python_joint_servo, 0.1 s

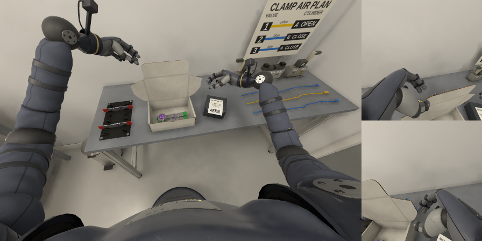R joints 28 37 -8 93 77 -61 31, 614 -226 1039, 7 83 -55, 100 -6 4, 24, tips 15 27 125, 24 66 126, 6 66 126, -10 40 66, -21 39 60. L joints 62 33 -32 95 63 -76 58, 637 114 1177, 3 -68 -73, -100 -5 0, 24, tips 15 -27 124, 24 -67 126, 7 -66 125, -10 -40 66, -21 -39 60. Torso joints 733. Camera 122 -10 1434, 58 -7 -81, -12 -99 0
right.servo_j([0.491, 0.644, -0.132, 1.630, 1.346, -1.061, 0.538])
right.gripper.move(0.024)
right.move_thumb(0.015, 0.027, 0.125)
right.move_index(0.024, 0.066, 0.126)
right.move_middle(0.006, 0.066, 0.126)
right.move_ring(-0.010, 0.040, 0.066)
right.move_little(-0.021, 0.039, 0.060)
left.servo_j([1.087, 0.575, -0.563, 1.655, 1.102, -1.325, 1.010])
left.gripper.move(0.024)
left.move_thumb(0.015, -0.027, 0.124)
left.move_index(0.024, -0.067, 0.126)
left.move_middle(0.007, -0.066, 0.125)
left.move_ring(-0.010, -0.040, 0.066)
left.move_little(-0.021, -0.039, 0.060)
torso.move(0.733)

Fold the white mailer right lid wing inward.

right.servo_j([0.578, 0.591, -0.154, 1.524, 1.351, -1.059, 0.561])
right.move_middle(0.006, 0.066, 0.125)
left.servo_j([1.087, 0.575, -0.563, 1.656, 1.102, -1.326, 1.011])
left.move_index(0.024, -0.066, 0.125)
